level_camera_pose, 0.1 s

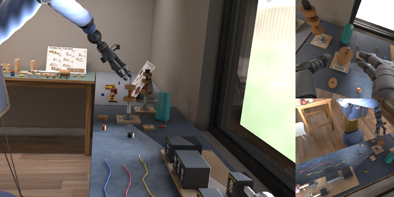R -118 261 1694, 62 77 15, 37 -12 -92, 79, tips 0 -51 176, 15 50 178, -15 51 178. Base. Camera 529, 2 22 97, 100 -7 0
R471565673562577515537488408079t500500500i500500500m500500500 B500500500

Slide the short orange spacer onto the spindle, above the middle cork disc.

R470567672562577513536487408069t500509501i500492500m500492500
